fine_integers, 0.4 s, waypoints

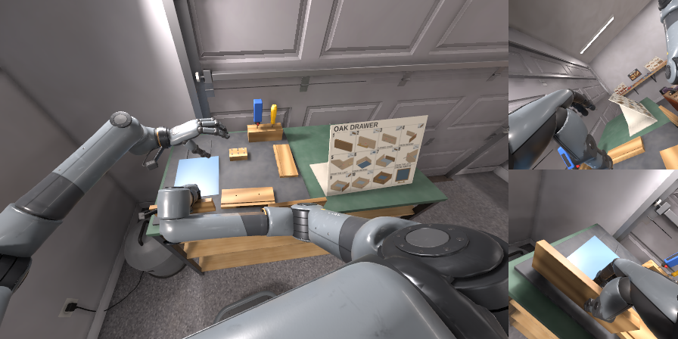R 497 92 73, -2 0 -100, 99 -12 -2, 8, tips 17 34 123, 25 60 125, 6 58 124, -13 57 120. L 576 -48 267, 0 -71 -71, 1 71 -71, 85, tips 17 4 123, 28 -97 124, 6 -98 125, -17 -97 121. Base. Camera 124 -26 634, 62 -22 -75, -33 -94 0
49671,9227,7295,-23445,-20698,193,814,1746,3428,12344,2463,5950,12464,560,5836,12409,-1345,5670,12035,57582,-4796,26691,51,28952,-12041,8489,1699,382,12346,2822,-9743,12440,560,-9772,12463,-1713,-9750,12121,0,0,0

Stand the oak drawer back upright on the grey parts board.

49801,9298,6324,-23267,-20758,190,0,2445,7922,9610,2258,3298,11136,560,4606,11793,-1246,4987,11751,57557,-4821,26710,54,28952,-12036,8502,1686,404,12410,2839,-9748,12437,560,-9753,12465,-1744,-9794,12113,-1,0,-1
